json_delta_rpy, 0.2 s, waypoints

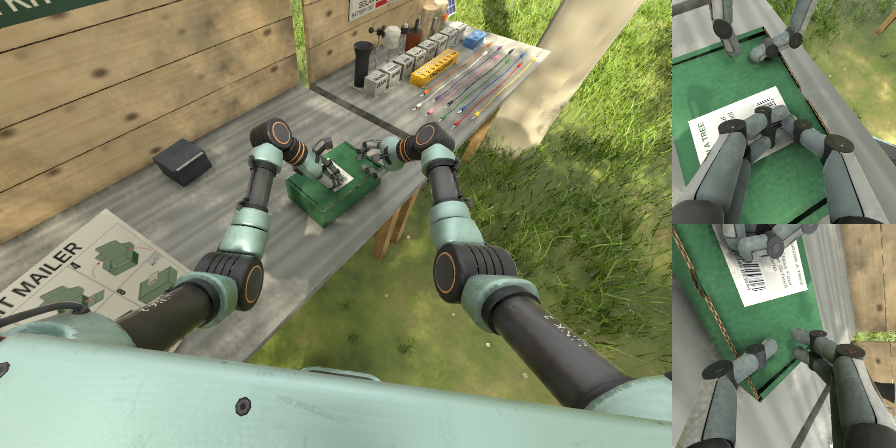R 722 -3 105, 38 64 -67, 63 36 69, 16, tips 0 -16 145, 12 16 146, -12 17 147. L 642 68 100, 24 -60 -76, -93 -36 -1, 0, tips 0 6 145, 12 -3 146, -12 3 141. Base. Head 7 56. Camera 123 9 660, 55 7 -83, 12 -99 0

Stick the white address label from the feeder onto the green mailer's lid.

{"right": {"position": {"x": -0.9, "y": 0.8, "z": -4.7}, "rotation": {"roll": 0.0, "pitch": 0.4, "yaw": 0.1}, "grip": 0.19, "thumb": {"thumb_x": 0.0, "thumb_y": -8.7, "thumb_z": 2.7}, "index": {"index_x": 0.0, "index_y": 1.0, "index_z": -0.2}, "middle": {"middle_x": 0.0, "middle_y": -0.6, "middle_z": 0.0}}, "left": {"position": {"x": -1.3, "y": -18.2, "z": -4.6}, "rotation": {"roll": -0.1, "pitch": 0.4, "yaw": -0.1}, "thumb": {"thumb_x": 0.0, "thumb_y": 0.2, "thumb_z": -0.8}, "index": {"index_x": 0.0, "index_y": -0.7, "index_z": 0.2}, "middle": {"middle_x": 0.0, "middle_y": -8.1, "middle_z": 4.0}}, "head": {"pan": -0.1, "tilt": 0.0}}
